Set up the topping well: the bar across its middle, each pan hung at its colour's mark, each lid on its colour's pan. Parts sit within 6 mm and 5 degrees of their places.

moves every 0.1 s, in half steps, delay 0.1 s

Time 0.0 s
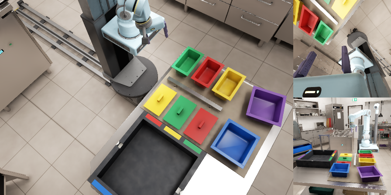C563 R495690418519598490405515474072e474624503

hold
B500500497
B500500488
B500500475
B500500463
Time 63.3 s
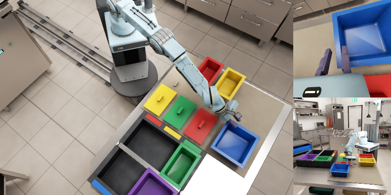C563 R593750340564559451439501421017e510699426

hold
hold
hold
R496480499
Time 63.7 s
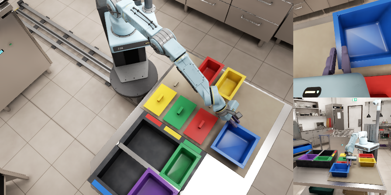C563 R593751340564559451439500421014e510699426

R491456498
R475432493
R457420490
R443412486
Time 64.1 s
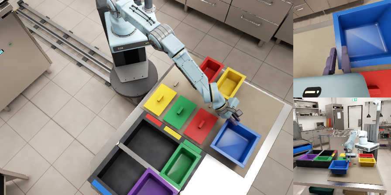C563 R588738339564559451439501421014e506688426

R439414485
R428424482
R414438478e428440488
R403460475
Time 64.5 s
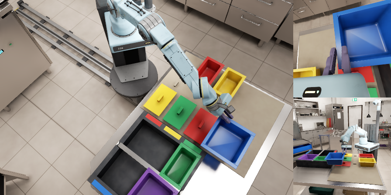C563 R573722336564559451439501420014e493672425

R398480474
R396492475
R396496473
R393500472
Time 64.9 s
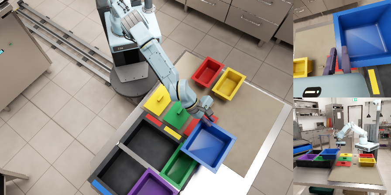C563 R553719331565559451440500420014e480667422

R394500474
R392500474
R394500474e422502490
R396500475e424506492
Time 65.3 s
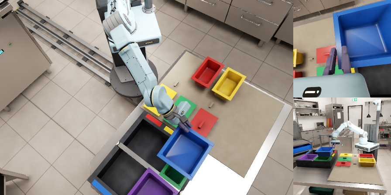C563 R530719325565559451440500420014e463665419

R394500476498502501500e429506494
R394500474
R394500474
R394500474
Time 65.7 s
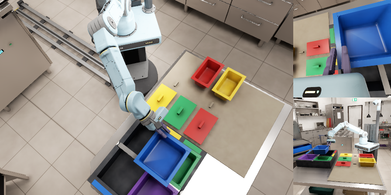C563 R507719320564558450439500421014e447667418

R392502474
R396506475
R398512474498500501500
R403518475
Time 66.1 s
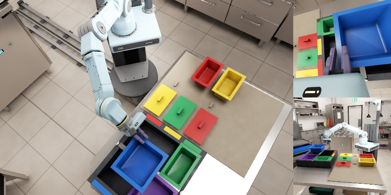C563 R485720314564558450439499421014e436671417

R414520478
R437516486
R460512491
R479506494
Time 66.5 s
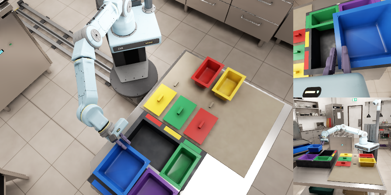C563 R468723310564558450439499421014e429678415

hold
R500500500
hold
hold
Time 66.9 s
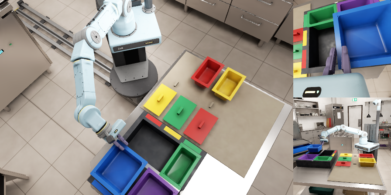C563 R466724309564558450439499421014e428680415

hold
R493516496
R486534494501502498500
R486556494
R493566498e483540493
